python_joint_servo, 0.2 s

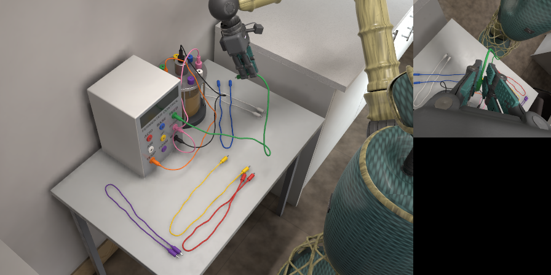R joints 152 44 46 106 -31 -102 41, 545 -243 365, -42 5 -91, -6 99 8, 12. Torso joints 460. Base. Camera 357 805 1283, 19 -62 -76, -95 -31 2
arm.servo_j([2.655, 0.773, 0.804, 1.854, -0.535, -1.785, 0.711])
arm.gripper.move(0.012)
torso.move(0.460)
base.move(0.000, 0.000, 0.000)

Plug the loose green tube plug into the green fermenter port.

arm.servo_j([2.654, 0.748, 0.732, 1.702, -0.398, -1.832, 0.891])
arm.gripper.move(0.000)
